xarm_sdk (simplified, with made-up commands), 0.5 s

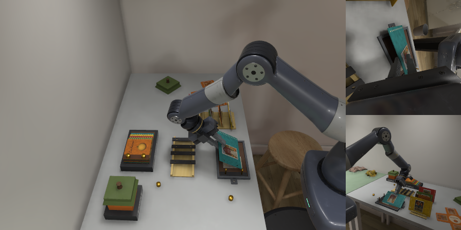R 450 -145 66, -69 -7 -72, -72 -7 70, 18. Base. Camera 475 604 869, 15 -74 -66, -99 -16 -5
arm.set_servo_cartesian([450.2, -145.2, 66.2, 135.9, -0.1, -84.7])
arm.set_gripper_position(142)
base.move(0.0, 0.0, 0.0)

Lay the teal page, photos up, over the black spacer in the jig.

arm.set_servo_cartesian([467.1, -144.0, 30.3, 138.7, 0.0, -84.7])
